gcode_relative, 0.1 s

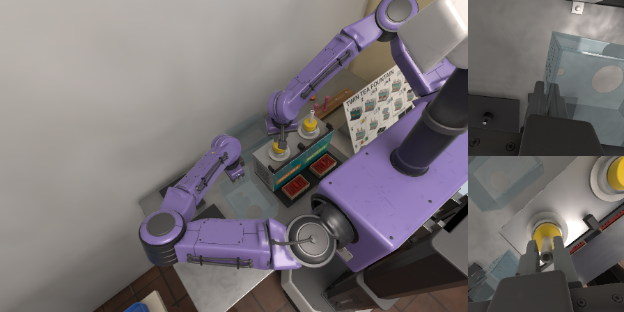R 410 11 266, 18 -11 -98, -50 -87 1, 21. L 429 214 162, 0 -1 -100, -100 7 0, 7. Base. Camera 5 389 1004, 50 -23 -83, -58 -80 -13

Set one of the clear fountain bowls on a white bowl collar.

T1 G91 G1 X-1.8 Y0.4 Z8.6 A0.0 B0.0 C0.0 S29.9
T2 G91 G1 X-0.8 Y-0.2 Z26.6 A0.0 B-0.2 C-5.9 S0.4
